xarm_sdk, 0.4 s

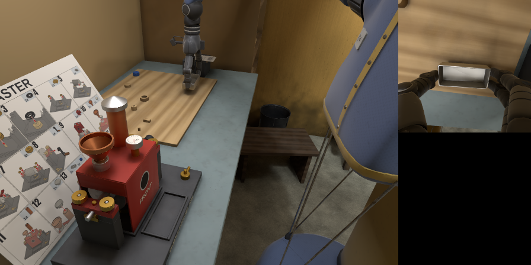R 629 -382 862, 0 0 -100, -2 -100 0, 105, tips 0 -66 176, 15 62 178, -15 61 178. Camera 420 673 1293, 13 -83 -55, -98 -18 3
arm.set_servo_cartesian([628.8, -381.6, 862.1, 179.8, 0.0, -1.3])
arm.set_gripper_position(585)
arm.move_thumb(0.0, -65.7, 176.5)
arm.move_index(15.2, 61.8, 177.9)
arm.move_middle(-15.2, 61.4, 177.8)

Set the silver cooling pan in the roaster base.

arm.set_servo_cartesian([620.1, -308.3, 892.8, 179.8, 0.0, -21.2])
arm.set_gripper_position(503)
arm.move_thumb(0.0, -51.6, 176.6)
arm.move_index(15.2, 50.4, 178.0)
arm.move_middle(-15.2, 50.0, 177.8)
